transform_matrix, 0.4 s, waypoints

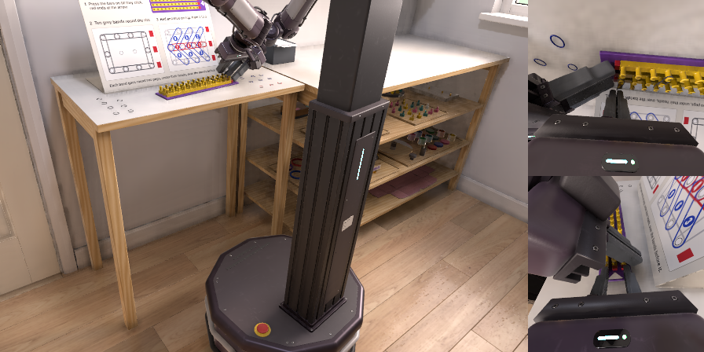R 430 -121 820, 1 82 -57, 100 0 1, 27. L 461 -102 840, 67 -1 -75, 1 100 0, 1. Base. Camera -565 760 1216, 58 -63 -51, -71 -70 7
right matrix: -0.005 1.000 0.006 0.430 0.575 -0.002 0.818 -0.121 0.818 0.007 -0.575 0.820; gripper: 0.027
left matrix: -0.745 0.013 0.666 0.461 0.011 1.000 -0.008 -0.102 -0.667 0.002 -0.745 0.840; gripper: 0.001
base: 0.000 0.000 0.000

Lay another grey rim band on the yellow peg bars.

right matrix: 0.001 1.000 0.002 0.427 0.598 -0.003 0.801 -0.123 0.801 0.000 -0.598 0.808
left matrix: -0.744 0.014 0.668 0.461 0.011 1.000 -0.009 -0.096 -0.668 0.001 -0.744 0.837; gripper: 0.004
